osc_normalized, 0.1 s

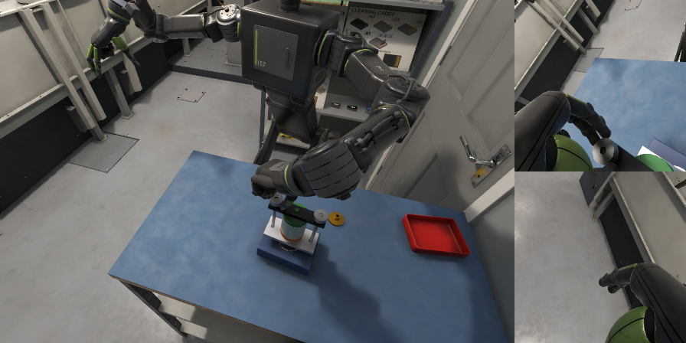R 438 -376 271, -1 0 -100, 92 -39 -1, 96, tips 15 -12 123, 24 105 124, 6 106 125, -10 40 66, -21 39 60. L 533 285 202, 0 0 -100, 31 95 0, 27, tips 15 -26 124, 24 -68 125, 6 -68 125, -10 -40 66, -22 -39 60. Base. Camera 829 422 639, -57 -37 -74, -57 82 2

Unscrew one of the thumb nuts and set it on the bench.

[0.000, 0.000, 0.000, 0.000, 0.000, 0.000, -1.00, 0.000, 0.000, 0.000, 0.000, 0.000, 0.000, 0.000, 0.000, 0.000, 0.000, 0.000, 0.000, 0.000, 0.000, 0.000, 0.000, 0.004, 0.000, 0.001, 0.001, 0.097, 0.72, 0.013, -0.088, -0.025, -0.006, 0.042, -0.012, -0.002, 0.050, -0.018, 0.000, 0.001, -0.009, 0.005, -0.007, -0.006, 0.000, 0.000, 0.000]
